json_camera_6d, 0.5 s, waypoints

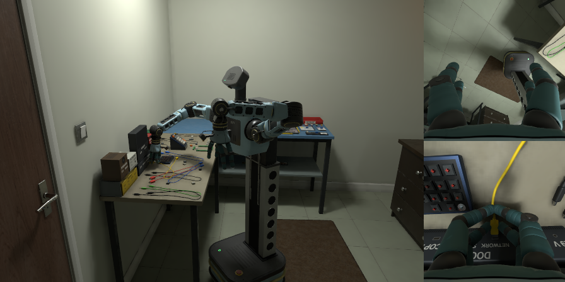R -384 141 2032, -9 94 32, -14 31 -94, 0, tips 18 -5 127, 19 5 128, -19 12 131, -19 -12 131. L 34 78 1236, 1 95 31, -46 -27 84, 112, tips 19 66 131, 19 -66 131, -19 -66 131, -19 66 131. Base. Camera 1600, -1 -95 -31
{"right": {"position": [-0.384, 0.141, 2.032], "rotation": [0.986, 0.132, -0.107, -0.143, 0.310, -0.940], "gripper": 0.000, "thumb": [0.018, -0.005, 0.127], "index": [0.019, 0.005, 0.128], "middle": [-0.019, 0.012, 0.131], "ring": [-0.019, -0.012, 0.131]}, "left": {"position": [0.034, 0.078, 1.236], "rotation": [-0.885, 0.157, -0.438, -0.465, -0.270, 0.843], "gripper": 0.112, "thumb": [0.019, 0.066, 0.131], "index": [0.019, -0.066, 0.131], "middle": [-0.019, -0.066, 0.131], "ring": [-0.019, 0.066, 0.131]}, "base": [0.000, 0.000, 0.000]}

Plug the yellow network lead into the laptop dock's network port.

{"right": {"position": [-0.396, 0.140, 2.033], "rotation": [0.984, 0.148, -0.100, -0.143, 0.313, -0.939], "gripper": 0.000, "thumb": [0.019, 0.020, 0.109], "index": [0.019, -0.031, 0.096], "middle": [-0.019, -0.033, 0.092], "ring": [-0.019, 0.032, 0.093]}, "left": {"position": [0.034, 0.078, 1.236], "rotation": [-0.885, 0.156, -0.439, -0.466, -0.270, 0.842], "gripper": 0.112, "thumb": [0.019, 0.066, 0.131], "index": [0.019, -0.066, 0.131], "middle": [-0.019, -0.066, 0.131], "ring": [-0.019, 0.066, 0.131]}, "base": [0.000, 0.000, 0.000]}
